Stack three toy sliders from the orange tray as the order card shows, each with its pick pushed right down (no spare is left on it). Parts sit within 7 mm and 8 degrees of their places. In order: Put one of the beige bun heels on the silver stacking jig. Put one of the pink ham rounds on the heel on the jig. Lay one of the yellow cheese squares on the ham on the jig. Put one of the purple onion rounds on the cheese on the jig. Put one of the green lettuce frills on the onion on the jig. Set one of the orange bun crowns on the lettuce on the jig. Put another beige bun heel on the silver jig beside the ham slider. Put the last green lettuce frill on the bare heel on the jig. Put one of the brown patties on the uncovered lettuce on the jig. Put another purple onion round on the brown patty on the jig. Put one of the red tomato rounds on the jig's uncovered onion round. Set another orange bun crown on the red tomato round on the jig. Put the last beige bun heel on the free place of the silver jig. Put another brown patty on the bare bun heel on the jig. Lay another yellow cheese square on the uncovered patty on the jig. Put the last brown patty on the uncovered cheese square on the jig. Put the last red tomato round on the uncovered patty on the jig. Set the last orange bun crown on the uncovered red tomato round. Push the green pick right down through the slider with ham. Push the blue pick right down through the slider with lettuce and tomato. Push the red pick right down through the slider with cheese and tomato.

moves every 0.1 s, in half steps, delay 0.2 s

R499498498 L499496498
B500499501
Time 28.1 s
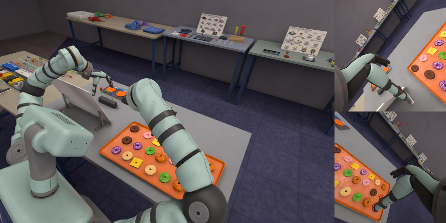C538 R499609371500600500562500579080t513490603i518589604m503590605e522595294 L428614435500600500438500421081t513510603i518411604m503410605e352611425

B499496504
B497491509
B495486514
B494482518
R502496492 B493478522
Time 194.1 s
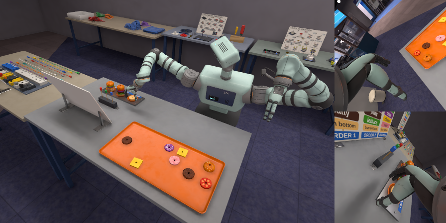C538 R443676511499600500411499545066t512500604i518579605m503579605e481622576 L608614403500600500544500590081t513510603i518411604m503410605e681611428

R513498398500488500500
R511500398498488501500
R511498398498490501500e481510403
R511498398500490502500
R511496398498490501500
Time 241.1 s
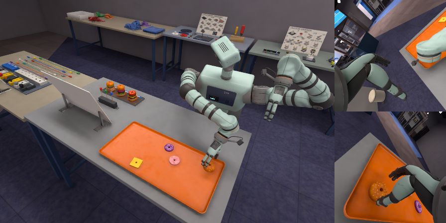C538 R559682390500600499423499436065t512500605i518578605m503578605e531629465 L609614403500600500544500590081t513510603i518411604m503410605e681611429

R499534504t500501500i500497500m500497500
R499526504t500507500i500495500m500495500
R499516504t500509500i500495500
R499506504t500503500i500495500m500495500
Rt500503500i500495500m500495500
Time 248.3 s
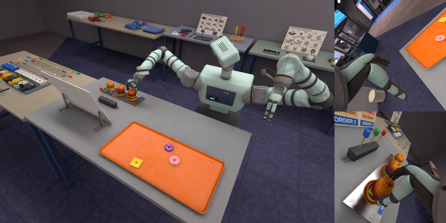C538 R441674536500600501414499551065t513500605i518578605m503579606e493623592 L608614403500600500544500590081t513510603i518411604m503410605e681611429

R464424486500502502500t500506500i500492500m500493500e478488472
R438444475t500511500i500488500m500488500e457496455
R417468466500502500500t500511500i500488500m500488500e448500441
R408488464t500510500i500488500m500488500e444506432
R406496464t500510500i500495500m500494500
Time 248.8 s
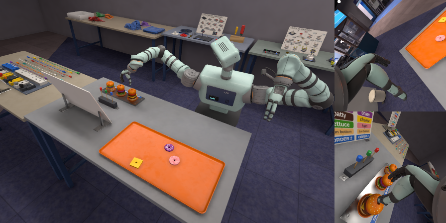C538 R430656532499600500415499552049t513508605i518569605m503570606e489620586 L608614403500600500544500590081t513510603i518411604m503410605e681611429

R408496464500502502500t500508500i500495500m500494500
R419498467t500501499m500497499
R433500472t500500499i500499500
R453504481t500501500i500499500
R474506490t500505500i500498500m500499500
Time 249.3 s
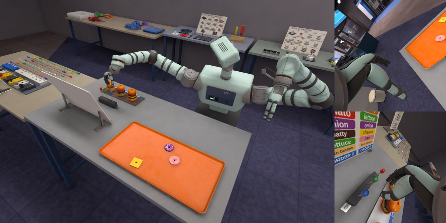C538 R406656522501600500416501554029t513518604i518559605m503560605e476622567 L608614403500600500544500590081t513510603i518411604m503410605e681611429

R488504497t500500501i500499500
R498500500t500501500i500499500
R502498500i500501500
hold
hold
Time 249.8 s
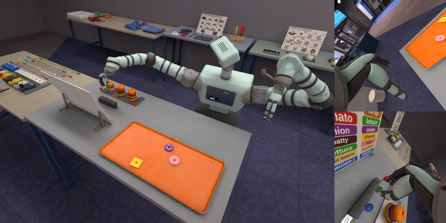C538 R400658520500600500416500554026t513520605i518558605m503559605e473624560 L608614404500600500544500590081t513510603i518411604m503410605e681611429

R502510500
R502526500
R502532500
R502532500t500502500i500497500m500498500
R504526501t500505500i500495500m500496500
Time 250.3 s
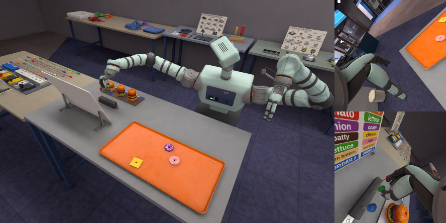C538 R399662520500600500416500554026t513520604i518559605m503558605e473624560 L608614403500600500544500590081t513510603i518411604m503410605e681611429

R504514501i500495500m500496500
R504504501t500504500i500495500m500496500
Rt500504500i500495500m500496500
Rt500504500i500494500m500496500
Rt500504500m500496500
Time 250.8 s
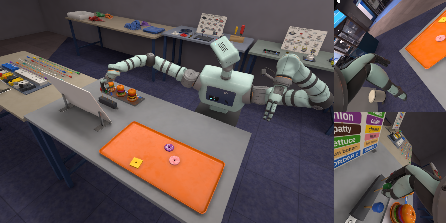C538 R400668520500600500416500554015t513525604i518553606m503554605e473625561 L608614404500600500544500590081t513510603i518411604m503410605e681611429

Rt500499500i500499499m500496500
Rt500505498i499496498m500500499
Rt501511497i499493498m500499499
Rt501511497m500500499
Rm500498499
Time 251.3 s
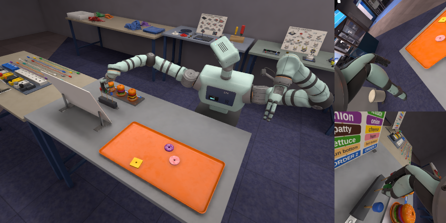C538 R400668520500600500416500554010t513527604i518549605m503550605e473625561 L608614403500600500544500590081t513510603i518411604m503410605e681611429

Ri500493497
R501494502
R501480502
R504464501
R504450501
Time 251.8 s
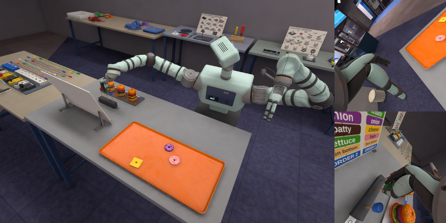C538 R399667520500600500416500554009t513528604i518549605m503550605e473625561 L608614403500600500544500590081t513510603i518411604m503410605e681611429

R504442501
R504452501t501509497
R502468500t502511497i499493498m501497499
R502480500i499492498
Rt502511496
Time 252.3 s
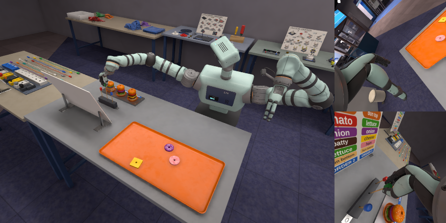C538 R400655520500600500416500554008t513529604i518549605m503551605e473624560 L608614403500600500544500590081t513510603i518411604m503410605e681611429

R501494502i499492497
hold
R504496501
hold
R503494503m500496499
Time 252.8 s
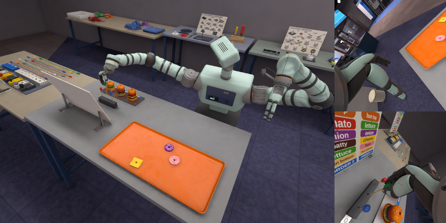C538 R399654520500600500416500554008t513529604i518549605m504551605e473624559 L608614404500600500544500590081t513510603i518411604m503410605e681611429

R503480507i499491497
R500468516t501512496m500496498
R499464541
R496468563500500502500
R493474574
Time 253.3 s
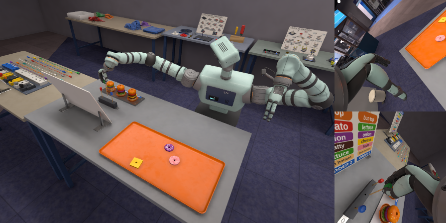C538 R399650522500600500415500553008t513529604i518549605m504550605e473624560 L608614403500600500544500590081t513510603i518411604m503410605e681611429

R492478578500500502500
R494480579
R494480579500500502500
R492484578
R492488578500500502500
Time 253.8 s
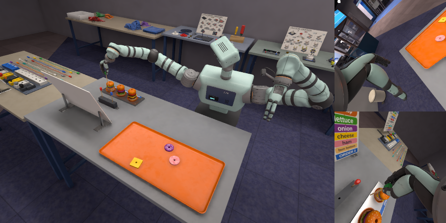C538 R397644543499600499415499553008t513529604i518549605m504550605e477621569 L608614404500600500544500590081t513510603i518411604m503410605e681611429

R494494570
R496500561
R499504541
R501508521
R502506509
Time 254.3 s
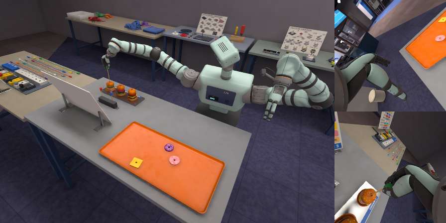C538 R394643562498600499415499553008t513529604i518549605m504550605e482620576 L608614404500600500544500590081t513510603i518411604m503410605e681611429

R501500502
hold
hold
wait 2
Rt502512496
R504498501500500502500
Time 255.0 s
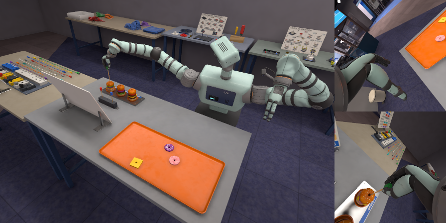C538 R394645563498600499415499553008t513529604i518549605m504550605e483620578 L608614404500600500544500590081t513510603i518411604m503410605e681611429

R503502503497500503500
R503504503
R504506501e498508501
R502506500e496510501
R502506500
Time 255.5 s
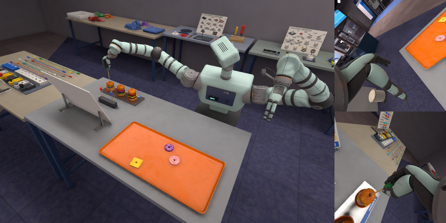C538 R394647563496600498415498553008t513529604i518549606m504550605e483620579 L608614404500600500544500590081t513510603i518411604m503410605e681611429

R504508501
R504508501
R502506500
R502506500
R504506501
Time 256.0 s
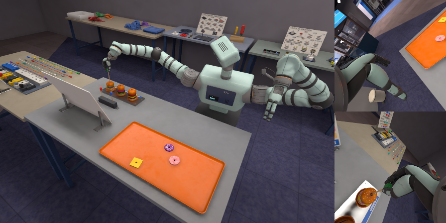C538 R394650563496600498415498553008t513529604i518549606m504550605e484622580 L608614404500600500544500590081t513510603i518411604m503410605e681611429

R504506501
R504506501
R504508501
R502508500
R501506502
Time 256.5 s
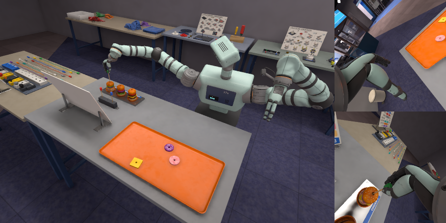C538 R394653563496600498415498553008t513529604i518549606m504550605e484622581 L608614404500600500544500590081t513510603i518411604m503410605e681611429

R503506503
R504506501
R502506500
R502508500
R504508501
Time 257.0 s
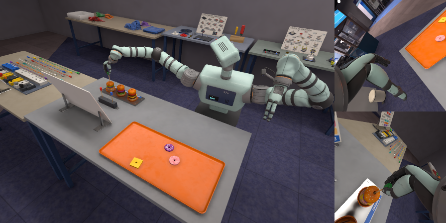C538 R394656563496600498415498553008t513529604i518549606m504550605e484622581 L608614404500600500544500590081t513510603i518411604m503410605e681611429

R504506501
R502506500
R502508500
R504508501
R504506501
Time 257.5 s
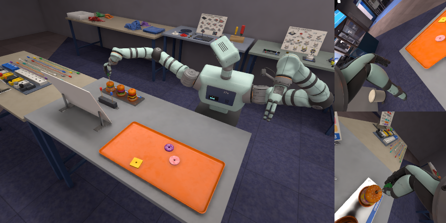C538 R394659563496600498415498553008t513529604i518549606m504550605e484622582 L608614404500600500544500590081t513510603i518411604m503410605e681611429

R502506500
R502506500
R504506501
R504506501
R501506502
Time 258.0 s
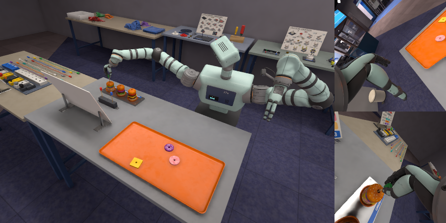C538 R394662563496600498415498553008t513529604i518549606m504550605e484623582 L608614404500600500544500590081t513510603i518411604m503410605e681611429

R501508502
R502508500
R504506501
R504506501
R502506500
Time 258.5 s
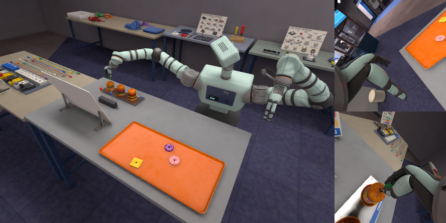C538 R394665563496600498415498553008t513529604i518549606m504550604e484623582 L608614404500600500544500590081t513510603i518411604m503410605e681611429

R502508500
R504508501
R504506501
R504502501
R502502500
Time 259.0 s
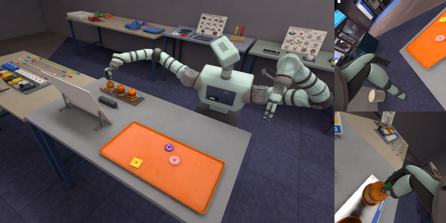C538 R394668563496600498415498553008t513529604i518549605m504550604e484623582 L608614403500600500544500590081t513510603i518411604m503410605e681611429

R500496502
hold
hold
hold
hold
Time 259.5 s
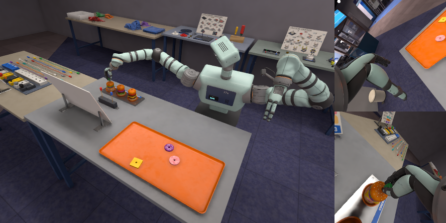C538 R394668563496600498415498553008t513529604i518548605m504550604e484623582 L608614403500600500544500590081t513510603i518411604m503410605e681611429

hold
Rt501506498i499495498m500498499
Rt500501500i500499500m500499500
Rt500499500i500501500m500501500
Rt500499500i500502500m500502500
Rt500498500i500502500m500503500
Rt500498500i500503500m500503500
Rt500494500i500508500m500506500
hold
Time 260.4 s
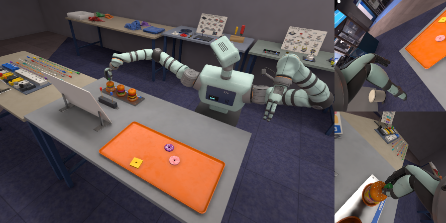C538 R394668563496600498415498553013t513526604i518551606m503553604e484623582 L608614404500600500544500590081t513510603i518411604m503410605e681611429

Rm500503501
Rm500501501
R504486501
R504468501
R508452485500502500500
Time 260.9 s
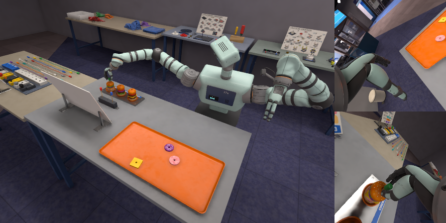C538 R394668563496600498415498553025t513521604i518559606m503558605e484623582 L608614404500600500544500590081t513510603i518411604m503410605e681611429

R518440459500506500500
R526450434502510500500
R532472415502514499500
R535490403501516496500
R535496401501516496500
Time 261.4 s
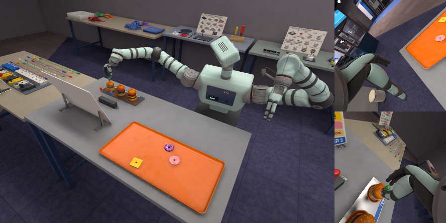C538 R399656550496600499419498559025t513521604i518559606m503558605e482620577 L608614404500600500544500590081t513510603i518411604m503410605e681611429

R535498401500516498500
R535498401500516498500
R533498409501514496500
R530500423499512498500
R522502441499510498500
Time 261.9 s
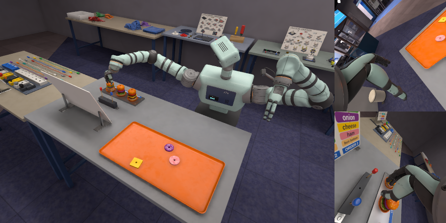C538 R407656525498600500428499570025t513521604i518559606m503558605e476622566 L608614404500600500544500590081t513510603i518411604m503410605e681611429

R514504464
R510504482500500500500
R505502495
hold
hold
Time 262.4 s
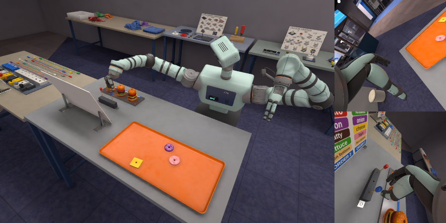C538 R411658513500600500432500574025t513521604i518559606m503558605e471625556 L608614403500600500544500590081t513510603i518411604m503410605e681611429

hold
hold
R502512500
R501526502
R501534502
R501534502500500500500t500502501i499496500m500497500
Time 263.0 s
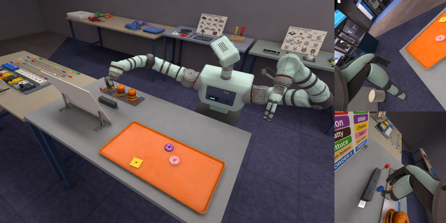C538 R411661513500600500432500573025t513521604i518559606m503558605e471625557 L608614403500600500544500590081t513510603i518411604m503410605e681611429

R502524500t500504501i499494500m500495500
R502514500t500505500i500494500m500495500
Rt500506500i500493500m500494500
R503498503t500506500i500494500m500494500
Rt500505500m500495500
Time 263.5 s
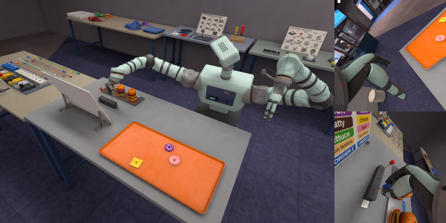C538 R410668513500600500432500573014t513525605i518552606m503553606e471626557 L608614403500600500544500590081t513510603i518411604m503410605e681611429

Rt500504498i500496498m500499499
R502498500t501509496i500493497m500499498
Rt501512495i499492496m500498498
Ri499492497
Ri499491497
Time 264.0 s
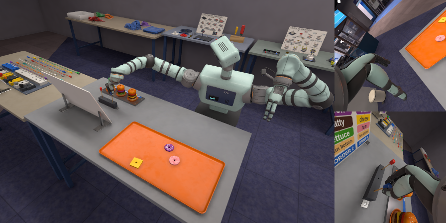C538 R410668513500600500432500574009t512528604i518550605m503549604e471626557 L608614403500600500544500590081t513510603i518411604m503410605e681611429

Rt502511497
hold
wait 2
R504480501t502512496
R504462501
R504450501i500490496m500497499
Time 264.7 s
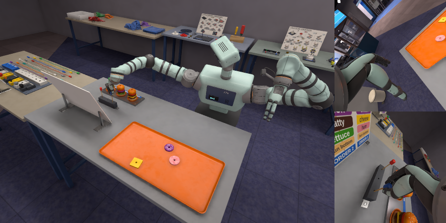C538 R410668514500600500432500573009t512528604i517550605m503549604e471626557 L608614403500600500544500590081t513510603i518411604m503410605e681611429

R504444501
R502452500
R502466500
R501480502
R501490502
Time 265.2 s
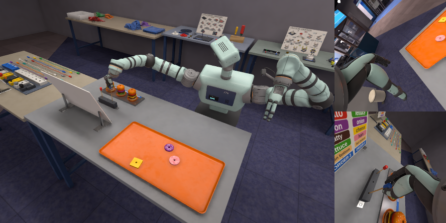C538 R410656513500600500432500573008t512528604i519549605m503549604e471625556 L608614404500600500544500590081t513510603i518411604m503410605e681611429

R503494503
hold
hold
Rt503513496
R502494500
R503480505
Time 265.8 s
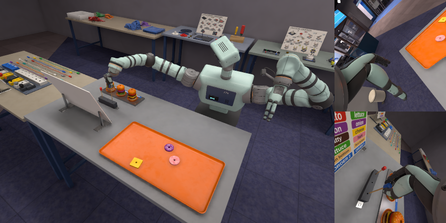C538 R410654514500600500432500573008t512528604i519549605m503549604e472623556 L608614403500600500544500590081t513510603i518411604m503410605e681611429

R505466513
R507466522
R508476527
R508482528502500499500
R507486524
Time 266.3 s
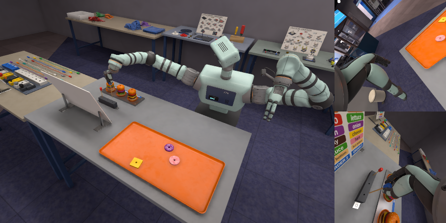C538 R411649516500600500432500574008t513528604i519549605m503549604e473620557 L608614403500600500544500590081t513510603i518411604m503410605e681611429

R505490513
hold
hold
hold
hold
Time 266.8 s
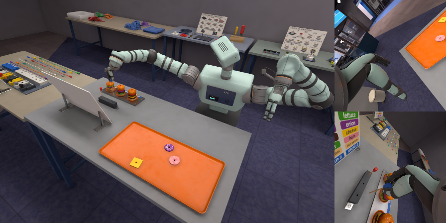C538 R411647520501600501432500573008t513528604i519549605m503549604e475618560 L608614403500600500544500590081t513510603i518411604m503410605e681611429

hold
R506494501
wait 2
Rt503513496i498489496
R505498503 L503494503
Re503484503 L503486503e503486507
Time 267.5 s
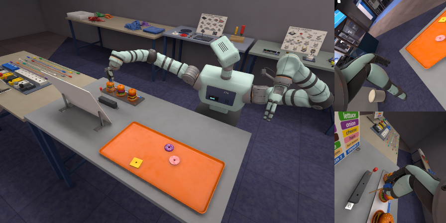C538 R412647520501600501432500574008t513528604i518550605m503549604e475618560 L608614403500600500544500590081t513510603i518411604m503410605e681611429

Re504472501 L503478505e506474512
R505496505e506464501 L505472505e506468512
Re506460501 L505472503e504468511
Re506452499 L503466503e504462511
Rm501499500e505448497 L502462500e503458513
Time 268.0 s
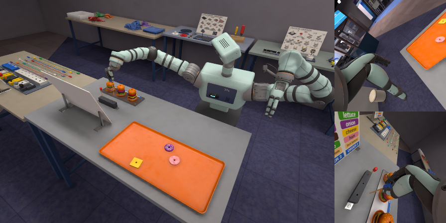C538 R412647521501600501432500574008t513528604i517550605m503548604e476611561 L608608404500600500544500590081t513510603i518411604m503410605e682603432

Re505446495 L502462500498500502500e503454513
Re505448495 L503460503e503454513
Re504448493 L504458501500500500500e500454510
Re502452490 L502460500e498454510
Re502456490 L502462498e500456510
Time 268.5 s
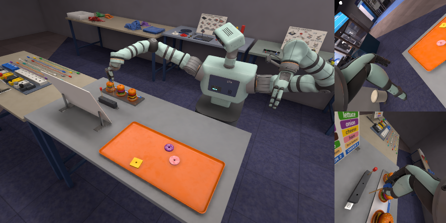C538 R412647521501600501432500574008t513528604i517550605m504549605e477600560 L609598404500600500544500590081t513510603i518411604m503410605e683593435

R504496501e502460490 L502464498e498462508
Re502466490 L502468500e497466505
R503494503e500472490 L502472500e499470506
Re500478492 L502476500e497474505
Re499484494 L502482500e497482503
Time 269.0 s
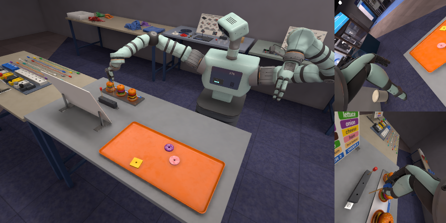C538 R412647521501600501432500574008t513528604i517550605m504549605e477588558 L608589404500600500544500590081t513510603i518411604m503410605e683581438

R502492500 L502490498e496490499
R502492500 L502494498500500500500e496496499
hold
Rt501512496
hold
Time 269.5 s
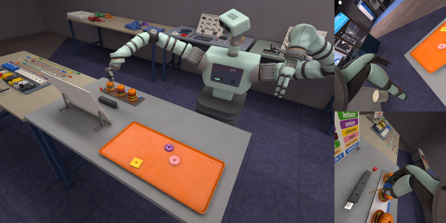C538 R412647521501600501432500574008t513528604i517550605m504549605e478584557 L608587403500600500544500590081t513510603i518411604m503410605e683577439

hold
R504480509
R506466520e503504525
R513468546e503516554
R515480571500500498500e506530575
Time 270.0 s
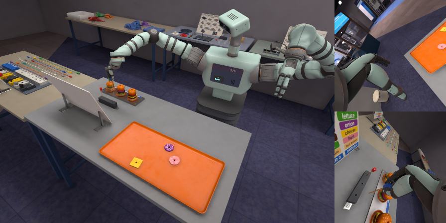C538 R412644522501600501432500573008t513528604i517550605m504549605e478585560 L608586403500600500544500590081t513510603i518411604m503410605e683577439

R517490583
R517496583502500498500
R516498577e518530559
R514500567503500497500
R510502547
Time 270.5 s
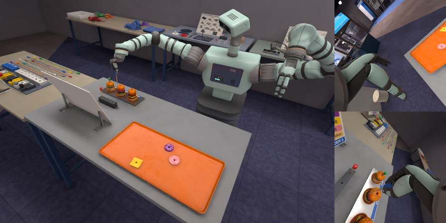C538 R416642543502600501432500573008t513528604i517550605m504549605e482595582 L608586404500600500544500590081t513510603i518411604m503410605e683577439

R509506524
R506506511
R503502505
Re499492496
R502496500
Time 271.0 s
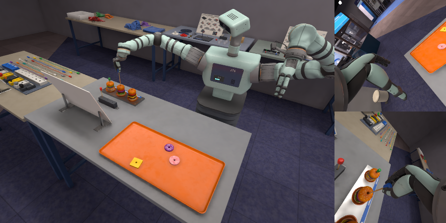C538 R417644550503600502432501573008t513528604i517550605m504549605e484597587 L608586403500600500544500590081t513510603i518411604m503410605e683577439

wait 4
R502496500
hold
R502496500
hold
hold
hold
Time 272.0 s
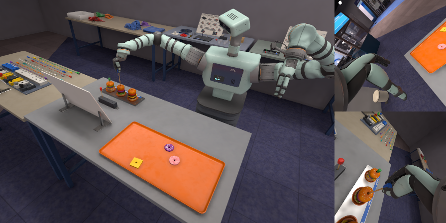C538 R417644550503600502432501573008t513528604i517550605m504549605e484596586 L608586403500600500544500590081t513510603i518411604m503410605e683577439

R503498503500500502500
R503502503
R503504503
R503506503
R504508501
R502508500
R502506500
